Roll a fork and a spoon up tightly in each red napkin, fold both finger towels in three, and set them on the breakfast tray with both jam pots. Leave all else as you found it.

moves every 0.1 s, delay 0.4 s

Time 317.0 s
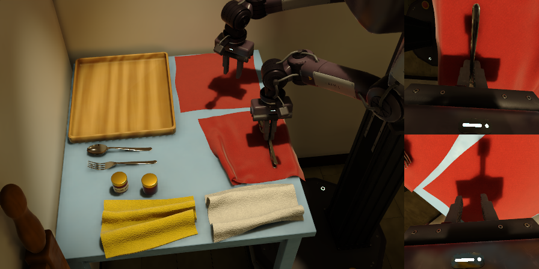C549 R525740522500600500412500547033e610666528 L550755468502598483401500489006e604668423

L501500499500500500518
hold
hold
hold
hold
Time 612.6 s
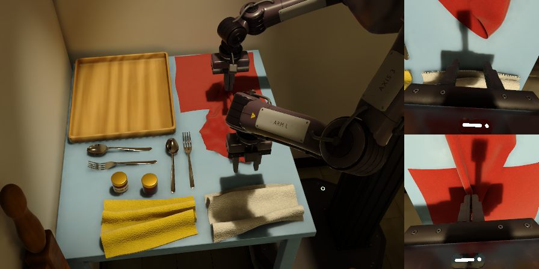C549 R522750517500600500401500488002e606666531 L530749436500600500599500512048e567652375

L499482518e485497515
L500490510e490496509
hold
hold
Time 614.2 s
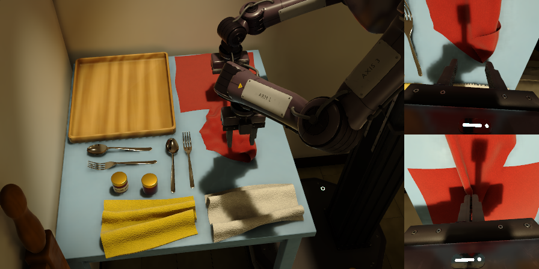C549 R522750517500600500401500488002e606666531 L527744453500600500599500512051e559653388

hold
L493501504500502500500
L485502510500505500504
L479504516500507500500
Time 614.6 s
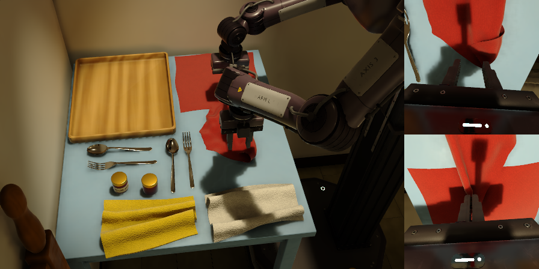C549 R522750517500600500401500488002e606666531 L526748454500600500599500512040e559653390

L476506518500507501506
L479508516500506501500
L485509512500505500500
L493510506
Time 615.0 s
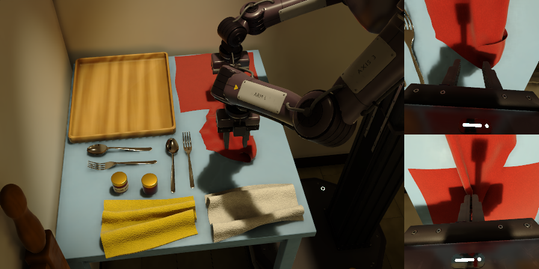C549 R522750517500600500401500488002e606666531 L524748456500600500600500509040e557653394

L497511502
L500513501
L501513501
L501511500
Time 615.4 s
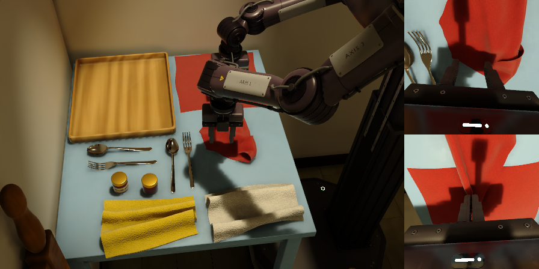C549 R522751517500600500401500488002e606666531 L514752464501600500600499499046e552650406

L501508499
L501504499
hold
hold
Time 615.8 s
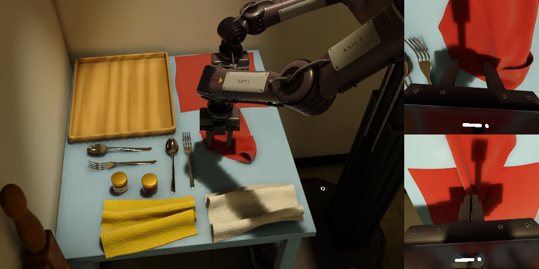C549 R522750517500600500401500488002e606666531 L513758465501600500600499498046e552651411

hold
L501502499500500500493
hold
hold
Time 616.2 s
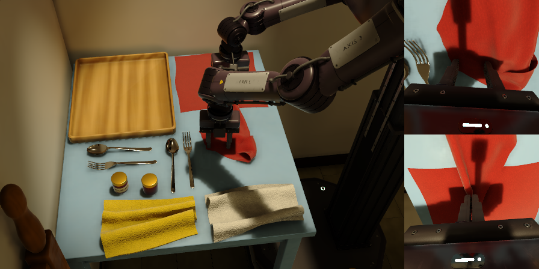C549 R522750517500600500401500488002e606666531 L513760465500600500600500498046e552651413

L502501499500500499504
L503501499500500499504
L503501498500500500504
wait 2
L503501499500500499504
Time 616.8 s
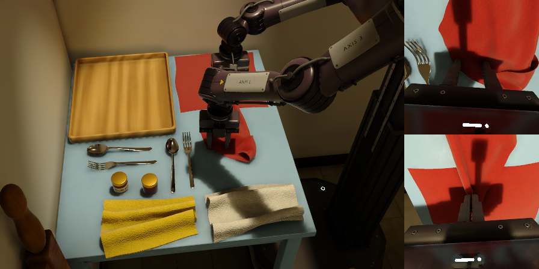C549 R522750517500600500401500488002e605666531 L512760465499600500600501498039e552651413

L503501499500500499493
hold
hold
L502501498500500499493
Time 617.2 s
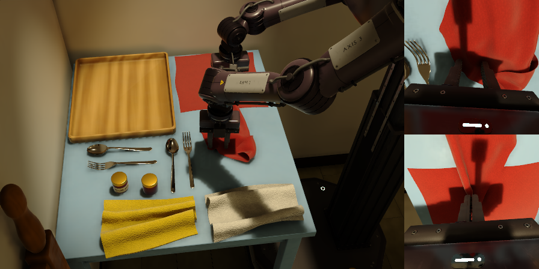C549 R522750517500600500401500488002e606666531 L513760465499600500600501498034e552651412

L503501498500500499493
L503502498500500500493
L503502499500500500493
L503501498499500499494
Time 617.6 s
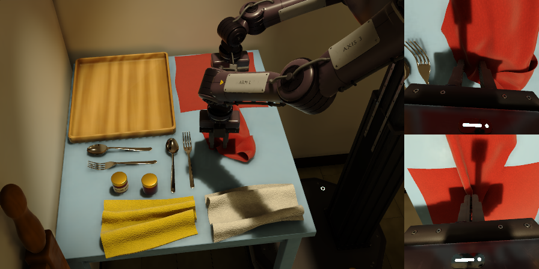C549 R522750517500600500401500488002e606666531 L513760465499600500600501498027e552651412

L503501498499500499495
L502502499500500500496
hold
L503502498500500499497
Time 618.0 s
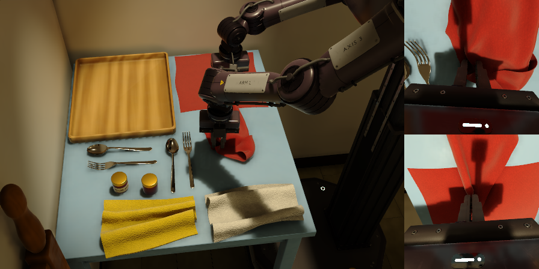C549 R522750517500600500401500488002e606666531 L512760465499600501600501498014e552651412

hold
hold
hold
R499493497 L504494497500499500500
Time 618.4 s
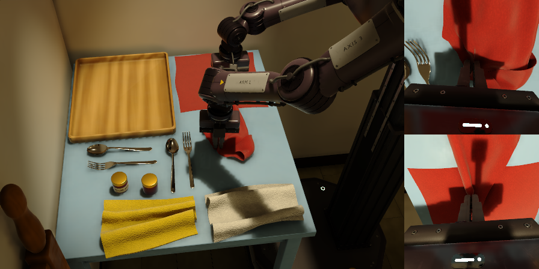C549 R522750517500600500401500488002e606666531 L513760465499600500600501498005e552651412

R498486495 L505485495500498500504
R497480492 L505474493500497500500
R496476490 L507468491500496500500
R496474488 L508466489500496500500
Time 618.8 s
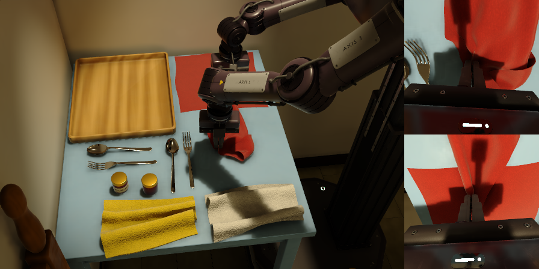C549 R522750517500600500401500488002e606666531 L513760465500600500600500498002e552651412

R496474487 L508465487500496500500
R497475486500500502500 L508466485500496501500e500496477
R497475485499500503500 L508467484499497502500
R498475483499500504500 L508467482499497503500
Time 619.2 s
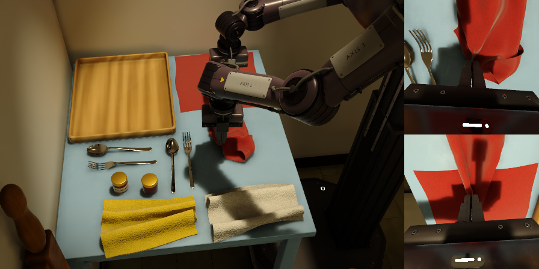C549 R520744515500600500401500488002e606667528 L514752463500600500600500501002e553651402

R498475482500500504500 L507467480499497504500e501491475
R499476483500500505500 L508469478499498505500e495483472
R499478483499500505500 L507472479499498506500e492478472
R500483485499500505500 L506478482499499505500e493479477
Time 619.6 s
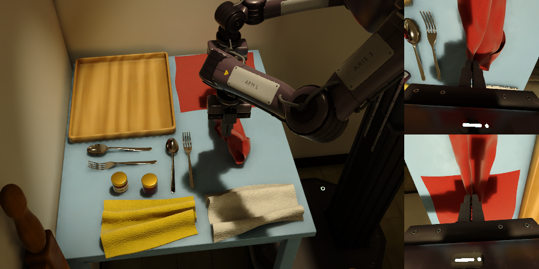C549 R518732508497600499401497488002e607667525 L518735456497600500600503508002e554650391

R500487489499500504500 L505483486499500503500e494483483
R501493494 L503491493500500502500e496490491
L501497498
hold
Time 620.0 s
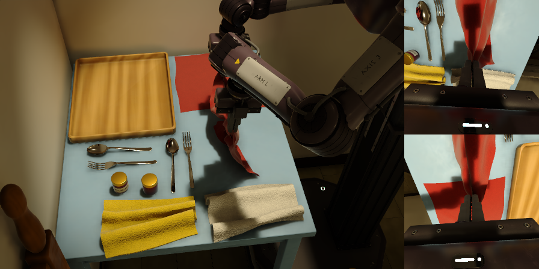C549 R517721501490599499401490488002e609666526 L521722447489599499599511511002e553644379

hold
hold
hold
R500492498500500502500 L502492498499499502500e495492498
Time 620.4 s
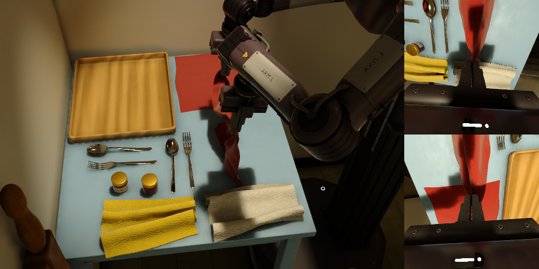C549 R517718497487599498402486489002e609666528 L522718444486599499598514511002e552639374

R500483496500500504500 L502483495499499504500e491484494
R501475493500500506500 L501475493499500505500e488477490
R501469491499500507500 L501469491499500507500e486471489
R500465490499500508500 L501465490499500508500e485466490
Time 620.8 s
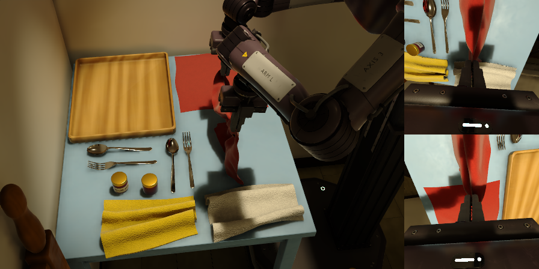C549 R517718498487599498402486489002e609666528 L522718444486599499598514511002e551639374

R500465489499500508500e496498516 L502465489499500508500e486464492
R500465490499500508500 L502465490499500507500e487462495
R500467491499500508500 L502467491499500507500e487459497
R500473493499500506500 L502473493499500506500e490466500
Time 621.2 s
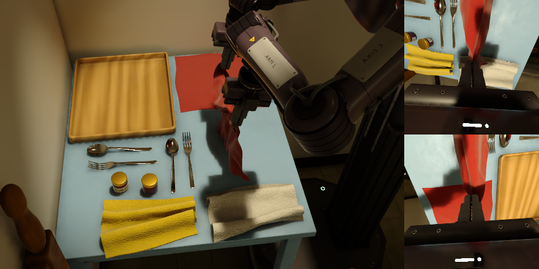C549 R516708495479598497403478489002e610665532 L522707441478597498597522512002e547629371

R500480495499500504500 L501480494499500504500e494474501
R501489497 L501489497499500502500e496486501
R501497499500500501500 Le498495501
L501500500
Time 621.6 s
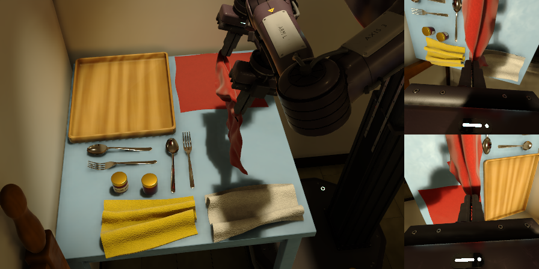C549 R516692490467594496406466489002e607664540 L522692436467594497594534511002e541612368

R501500500 L501500500
hold
hold
hold
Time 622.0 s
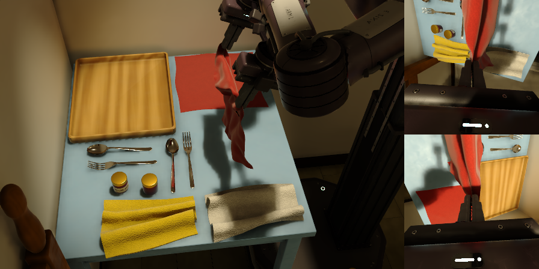C549 R516687489463593495408463490002e606664541 L522687435463593496592537511002e539605368

R501499499
hold
hold
hold
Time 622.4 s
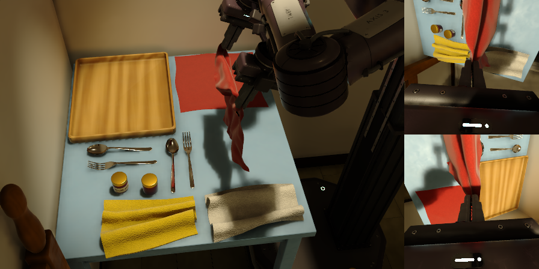C549 R516687489463593495408463490002e606664541 L522687435463593496592537511002e539605368

hold
R502500500
hold
hold
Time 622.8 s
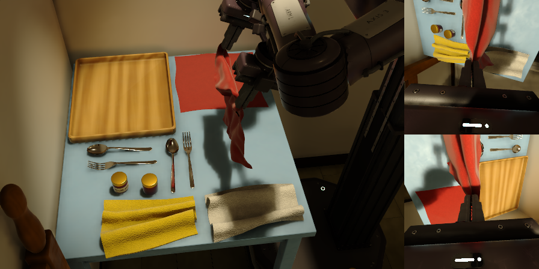C549 R516687489463593495408463490002e606664541 L522687435463593496592537511002e539605368

hold
hold
hold
hold
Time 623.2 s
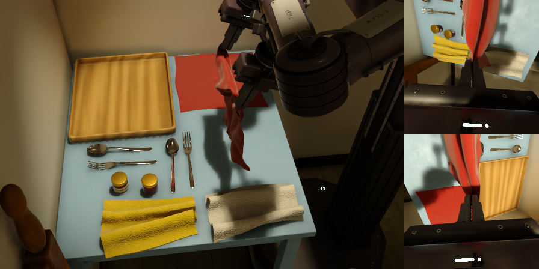C549 R516687489463593495408463490002e606664542 L522687435463593496592537511002e539605368

hold
hold
R512503505 L512503504e495499506
R523506510500500499500 L524506507500500499500e490496513
R528507513 L529507509500500499500e488496517
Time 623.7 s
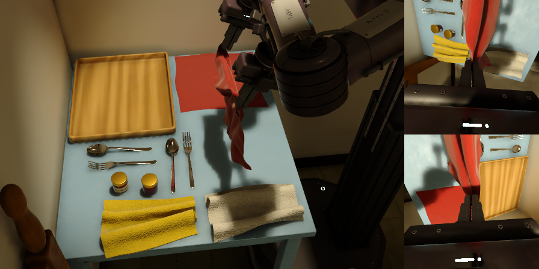C549 R516687489463593495408463490002e606664542 L522687435463593496592537511002e539605368

R528508513500500499500 L528507509500500499500e489498519
R526509513501500498500 L527508508500500498500e490498522
R524508511 L525508506500500498500e490497521
R515504506500500499500 L516505503e493498512
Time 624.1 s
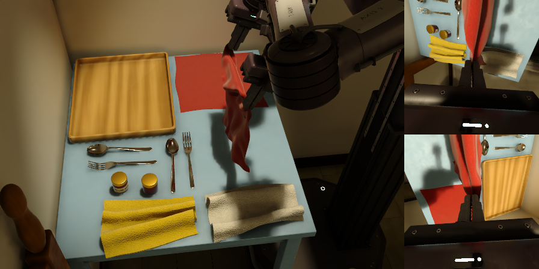C549 R522689491464593495407464490002e610661546 L528689436464593496592536511002e537605371

R506501501
hold
hold
hold
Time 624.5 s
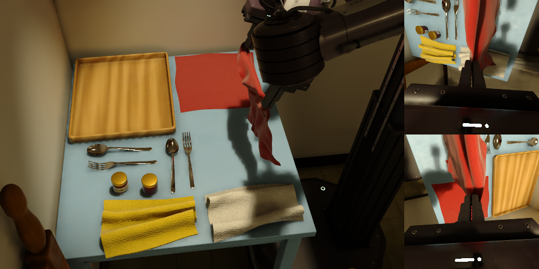C549 R532692496466594496407465489002e617653558 L538692440466594496593535511002e532604381

hold
hold
hold
hold
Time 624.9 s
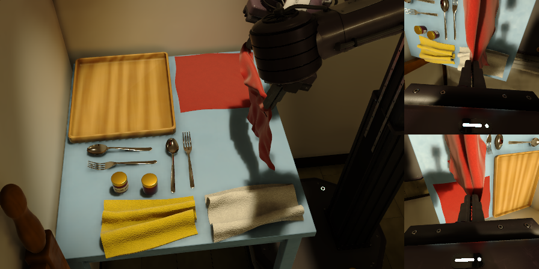C549 R533693496466594495407466489002e618651559 L539693440466594496593534511002e532603382

hold
hold
hold
hold
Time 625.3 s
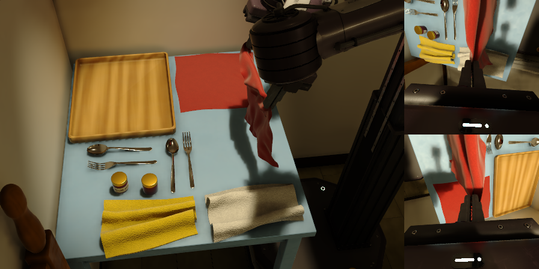C549 R533693497466594495407466489002e618651559 L540693440466594496593534511002e532603382

hold
hold
hold
hold
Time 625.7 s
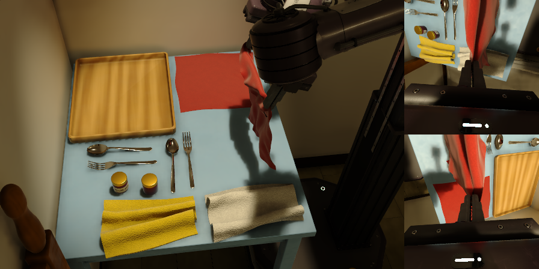C549 R533693496466594495407466489002e618651559 L539693440466594496593534511002e532603382

hold
hold
hold
hold
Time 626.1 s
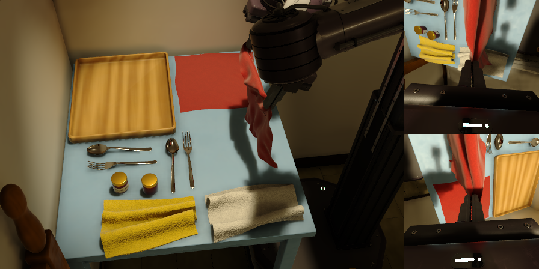C549 R533693496466594495407466489002e618651559 L540693440466594496593534511002e532603382

hold
hold
hold
hold
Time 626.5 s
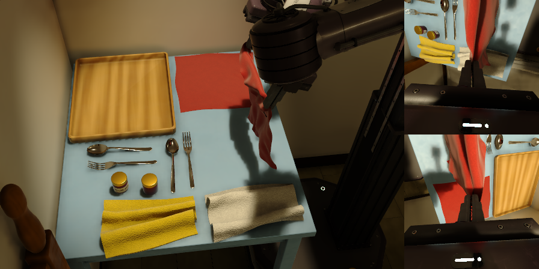C549 R533693496466594495407466489002e618651559 L540693440466594496593534511002e532603382

hold
hold
hold
hold
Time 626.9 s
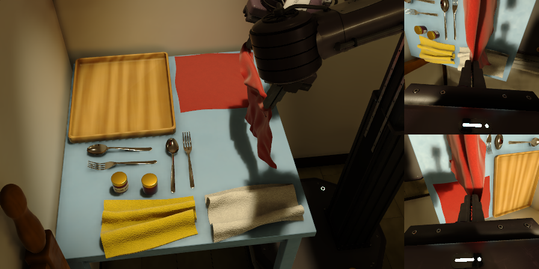C549 R533693496466594495407466489002e618651559 L540693440466594496593534511002e532603382

hold
hold
hold
hold
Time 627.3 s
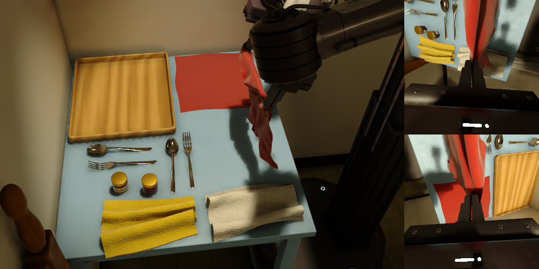C549 R533693496466594495407466489002e618651559 L540693440466594496593534511002e532603382

hold
hold
hold
hold
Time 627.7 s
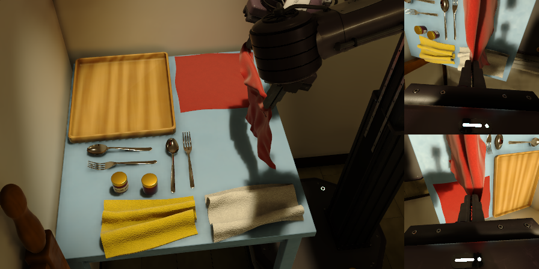C549 R533693496466594495407466489002e618651559 L540693440466594496593534511002e532603382

R507508501501500498500 L507508500500500497500e500499501
R512517501501500495500 L513517501500500495500e499497503
R514521501501500494500e509500493 L515520501501500494500e498497504
R515521501501500494500 L515520501501500494500e498498504
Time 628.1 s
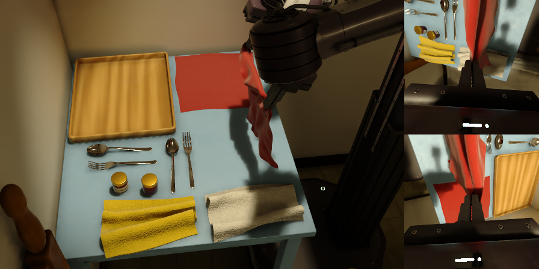C549 R533693496466594495407466489002e618651559 L540693440466594496593534511002e532603382

R515520501501500494500 L514520501501500494500e500504501
R514518501501500494500 L513519501501500494500e502509497
R509511500 L509512500
hold
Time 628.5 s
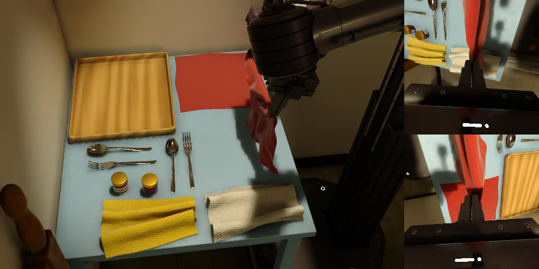C549 R538700497473596496404473489002e620650558 L544700440473596497595527511002e531603384

R501500500
hold
hold
R500506499500500498500 L501507499500500498500
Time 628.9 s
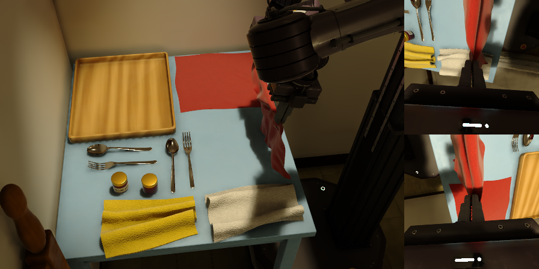C549 R542706497479598497403479489002e622651556 L548706441479598498597521512002e531606384

R499515499500500496500 L500515499500500496500
R498523498501500495500 L497523498501500495500
R495527499501500494500 L494528498501500494500
R490529499501500494500 L490529499501500493500
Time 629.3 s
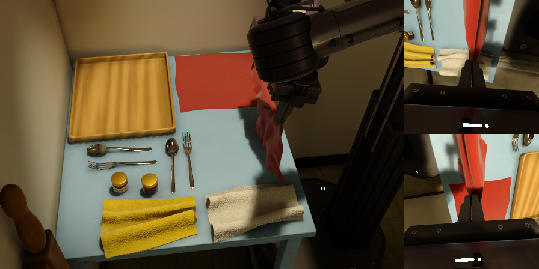C549 R542707498480598497403480488002e622651556 L548707441479598498597521511002e531605384

R487529498501500494500 L486528499501500494500e502506497
R483528498501500495500 L484528498501500495500
R481527497500500496500 L481527498501500495500
R481526498500500497500 L481527498501500496500e507518497
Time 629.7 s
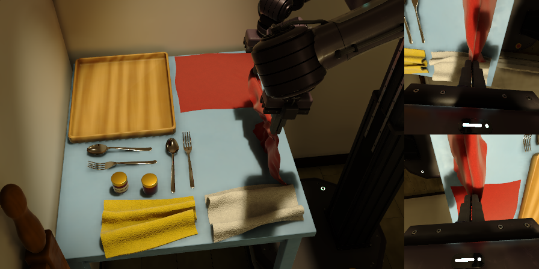C549 R540718497488599498401488488002e623656546 L546718440488599498599512512002e533610381

R481526498500500497500 L481526497501500498500e508520498
R481526498501500498500 L482526497500500498500
R481526497501500498500 L481526497500500498500
R480526498 L480526498
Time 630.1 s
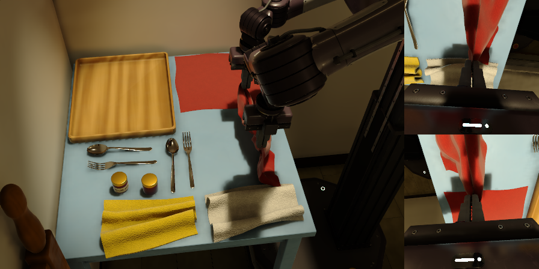C549 R532730496496600499401496488002e615663536 L538730440496600499599504512002e534614381

R480525498 L480525498
R480523498 L480523498
R480521497 L480521497e505517510
R483517498 L483517497e506516508
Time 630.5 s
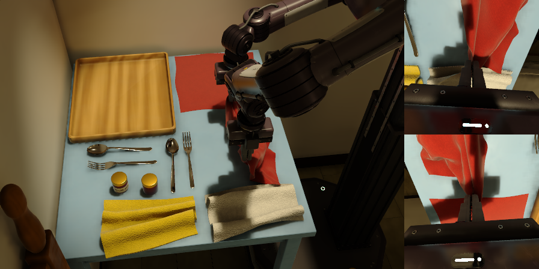C549 R523742495500600500401500488002e604667532 L529742438500600500599500512002e536622383

R488512498 L488512498
R494506499 L494506499
L499501500500500500500
hold
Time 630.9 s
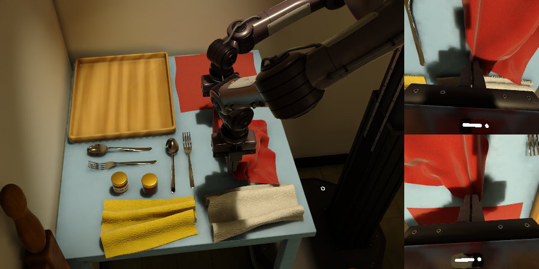C549 R513753494500600500401500488002e592669530 L520753437500600500599500512002e538628388

hold
hold
hold
hold
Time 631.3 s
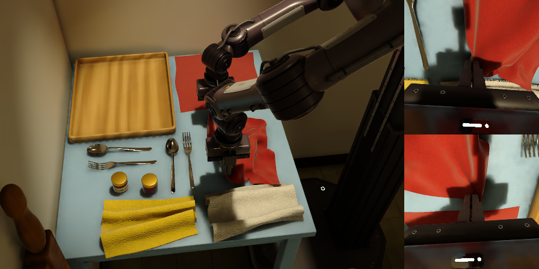C549 R511755494500600500401500488002e587669529 L517755437500600500599500512002e539631390

Le507509494
Le514518489
Le518521489
Le519520491
Le520520493
L501500500e520520495
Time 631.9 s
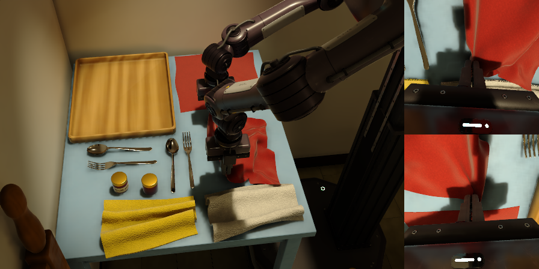C549 R511755494500600500401500488002e588669529 L517755437500600500599500512002e540632389

Le520519497
Le521519499
Le522518501
Le522518502
